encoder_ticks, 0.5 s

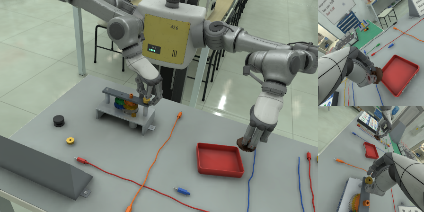R joints 112 47 -90 109 104 -41 17, 594 66 128, 1 -1 -100, 36 93 -1, 28, tips 15 28 134, 26 72 135, 7 73 135, -11 43 71. L joints 67 83 -50 108 78 -70 38, 672 404 129, 0 0 -100, -100 10 0, 9, tips 16 -37 134, 26 -63 136, 7 -61 135, -11 -46 63. Torso joints 494. Camera 1286 244 648, -78 -15 -61, -27 96 11
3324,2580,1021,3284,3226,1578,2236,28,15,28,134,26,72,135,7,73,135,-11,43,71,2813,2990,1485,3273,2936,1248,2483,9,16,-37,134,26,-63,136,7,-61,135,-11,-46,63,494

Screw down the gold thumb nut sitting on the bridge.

3156,2410,1325,2929,3528,1088,1375,28,14,28,133,26,72,135,7,73,135,-11,43,71,2813,2991,1485,3274,2937,1247,2483,0,18,-44,132,25,-58,134,7,-58,134,-11,-46,63,494
